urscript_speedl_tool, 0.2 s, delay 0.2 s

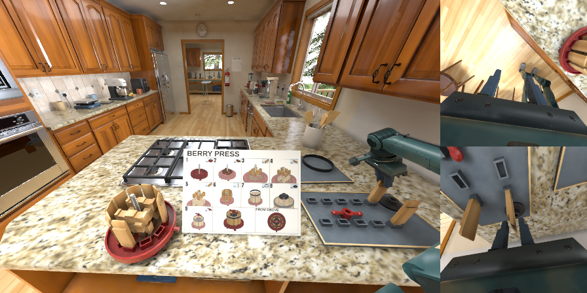R 643 396 439, 47 88 -2, 4 0 100, 22. L -512 257 106, -1 100 -2, 89 2 45, 52. Base. Camera 528, 0 48 88, 100 0 0

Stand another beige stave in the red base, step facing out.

speedl(in_tool([0.002, 0.001, 0.001, 0.00, 0.00, 0.00]), a=5) # right
rq_move(255) # right
speedl(in_tool([0.000, 0.000, 0.000, 0.00, 0.00, 0.00]), a=5) # left
rq_move(134) # left
set_base([0.000, 0.000, 0.00])
